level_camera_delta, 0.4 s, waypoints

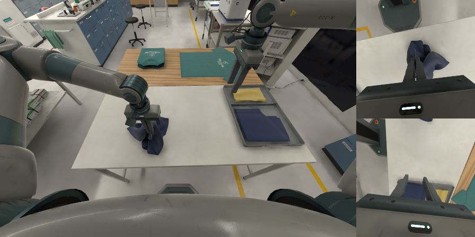R 244 351 430, 0 100 0, 0 0 100, 51. L -137 509 289, 0 100 0, -100 0 2, 5. Base. Head 0 54. Camera 1531, 0 82 58, 100 0 0

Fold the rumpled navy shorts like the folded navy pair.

R500499501 L500498500500500500495 B500500500
